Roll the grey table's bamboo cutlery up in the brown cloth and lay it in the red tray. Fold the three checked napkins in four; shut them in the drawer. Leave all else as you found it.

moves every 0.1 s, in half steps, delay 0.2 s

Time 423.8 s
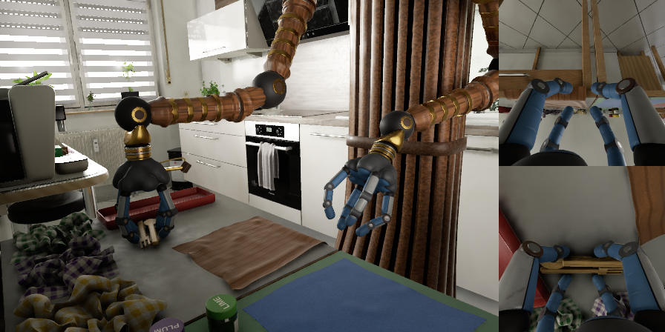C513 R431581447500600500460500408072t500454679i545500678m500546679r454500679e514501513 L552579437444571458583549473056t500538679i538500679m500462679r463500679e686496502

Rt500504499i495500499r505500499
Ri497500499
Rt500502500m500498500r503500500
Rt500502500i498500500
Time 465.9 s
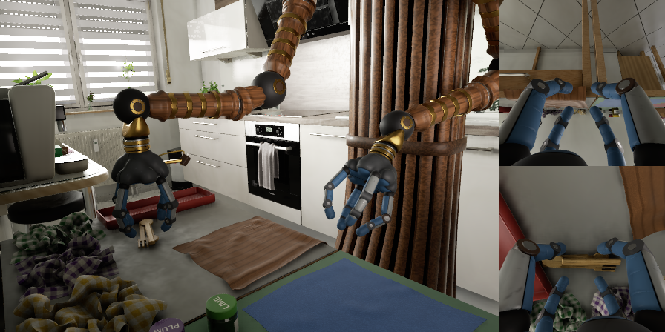C513 R431577447500600500460500408087t500446679i553500679m500553679r447500679e514501513 L552579437444571458583549473056t500538679i538500679m500462679r463500679e686496502

R502514502
R502514502
R499510504
hold
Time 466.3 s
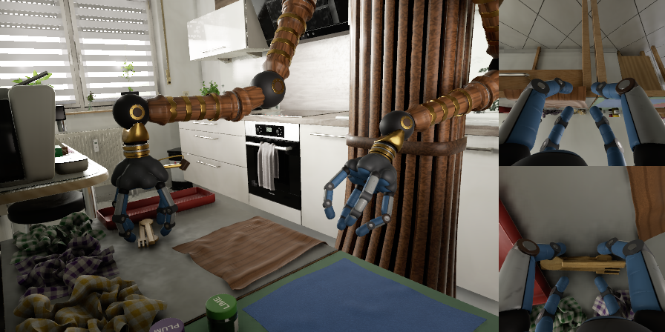C513 R431580447500600501460500408087t500446679i553500679m500553679r447500679e514501513 L552579437444571458583549473056t500538679i538500679m500462679r463500679e686496502

R502500502
hold
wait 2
R502504502
R502506502
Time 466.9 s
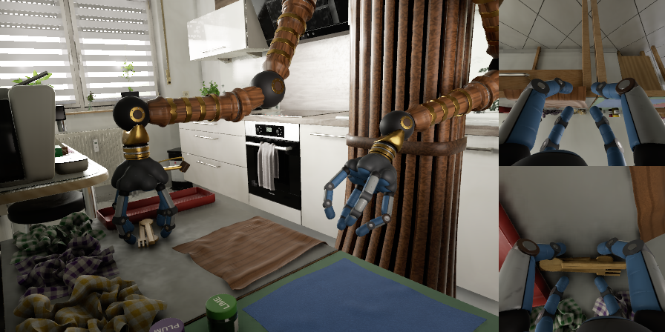C513 R430581447500600501460500408087t500446679i553500679m500553679r447500679e514501513 L552579437444571458583549473056t500538679i538500679m500462679r463500679e686496502

R501506504
R501508504
hold
Rm500501501
Ri500501501r499501500
hold
Rt500503500i498501501m500498500r502501500
Rt500503499i496501499m500496499r504500499
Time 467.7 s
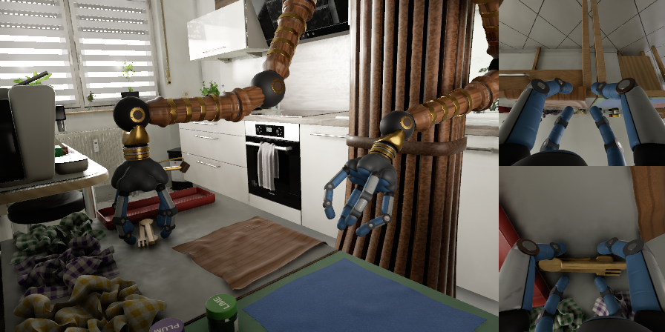C513 R430581447500600500460500408087t500446679i554499678m500553679r447500679e514501513 L552579437444571458583549473056t500538679i538500679m500462679r463500679e686496502

Rt500508498i489501497m500489497r512500497
R501506504t500512497i482501495m500482495r518500495
Rt500512497i484500496m500484496r517500496
Rt500510498i488500497m500487497r512500497
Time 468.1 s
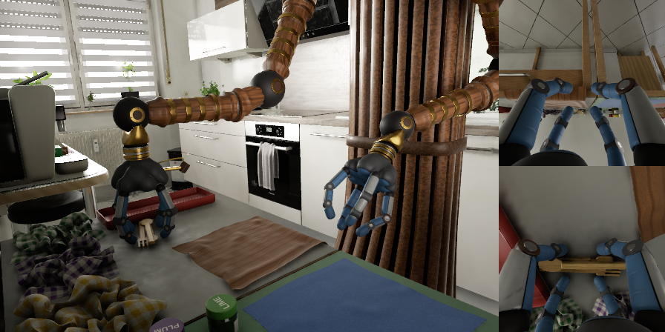C513 R430581447500600500461500408079t500450678i550500678m500549678r451500678e513501513 L552579437444571458583549473056t500538679i538500679m500462679r463500679e686496502

R502502502t500504500i495500500m500495500r504500500
R502504502t500503500i496500500m500496500r502500500
R501506504t500495504i510501505m501510505r492500505
Rt500495502i506501503m501506503r494500503
